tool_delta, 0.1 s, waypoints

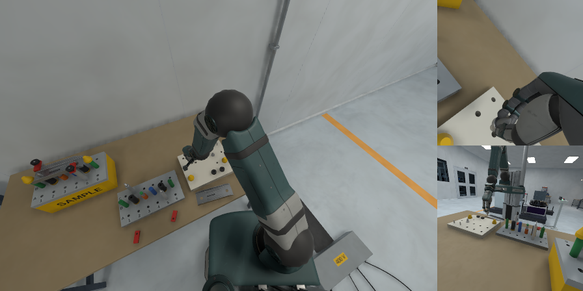R -153 756 453, 1 100 1, -61 0 79, 6, tips 15 35 124, 24 56 125, 7 55 125. Base. Head 0 54. Camera 898, 0 81 59, 100 0 0

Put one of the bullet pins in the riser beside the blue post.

R602500487500501479494t501512496i498493497m500495498 B500500500 E498500
